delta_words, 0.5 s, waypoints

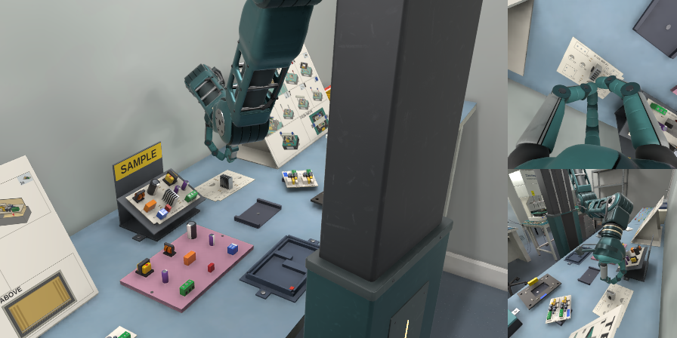R -69 592 1286, 5 99 9, -54 10 -84, 3, tips 0 0 149, 13 7 153, -13 7 152. Base. Camera 692, 0 44 90, 100 0 0

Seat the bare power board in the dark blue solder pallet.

R left 6 down 3 away 5 tipaway 0 open 1t500502499i500499500m501500500 B500500501
